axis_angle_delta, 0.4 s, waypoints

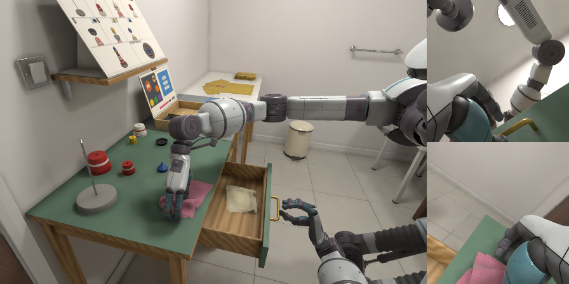R 821 192 820, -1 1 -100, 0 100 1, 58, tips 21 18 153, 30 96 154, 6 97 154. L 472 9 718, 98 1 18, 18 0 -98, 26, tips 21 -35 153, 30 -81 154, 6 -81 155. Base. Camera 611 691 1359, 19 -85 -49, -97 -24 3

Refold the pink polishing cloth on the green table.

right position: 0.0 0.0 0.3; gripper: 5.5; thumb: 0.0 0.2 0.0; index: 0.0 -0.1 0.0; middle: 0.0 -0.2 0.0
left position: 0.0 0.0 0.0; gripper: 2.6; thumb: 0.0 0.0 0.0; index: 0.0 0.0 0.0; middle: 0.0 0.1 -0.1
